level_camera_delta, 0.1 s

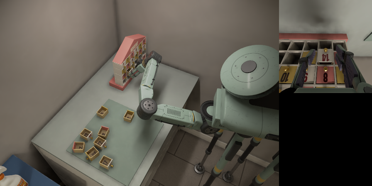R -49 1127 1144, -53 79 30, -49 0 -87, 58. Base. Camera 1255, -1 76 65, 100 1 0

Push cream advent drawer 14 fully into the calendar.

R518499503500500500500 B500500500
